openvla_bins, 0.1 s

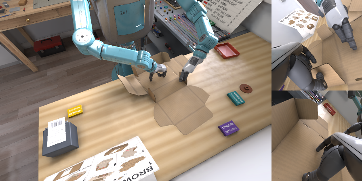R 137 -80 774, 5 54 84, 95 -29 13, 48, tips 16 3 124, 16 87 125, 6 44 73. L 269 -65 717, -6 65 75, 61 -57 55, 18, tips 17 -24 107, 17 -69 108, 6 -44 74. Base. Camera 1369, -4 -54 -84

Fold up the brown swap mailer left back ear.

128 128 128 128 128 128 122 128 128 128 128 128 128 128 128 128 121 134 130 128 128 128 44 128 128 128 128 128 128 128 128 128 128 128 128
